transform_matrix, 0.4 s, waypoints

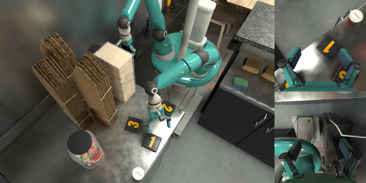R 340 -280 137, 0 0 -100, 0 -100 0, 96. L 675 185 120, 37 46 -81, 77 -64 -1, 96. Camera 1017 329 1049, -42 -34 -84, -58 81 -3
right matrix: 1.000 0.000 -0.001 0.340 0.000 -1.000 0.001 -0.280 -0.001 -0.001 -1.000 0.137; gripper: 0.096
left matrix: 0.521 0.771 0.366 0.675 0.620 -0.637 0.459 0.185 0.588 -0.012 -0.809 0.120; gripper: 0.096

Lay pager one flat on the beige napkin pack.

right matrix: 1.000 0.000 -0.001 0.340 0.000 -1.000 0.000 -0.280 -0.001 0.000 -1.000 0.137
left matrix: 0.663 0.396 0.636 0.717 0.286 -0.918 0.273 0.179 0.692 0.001 -0.722 0.076
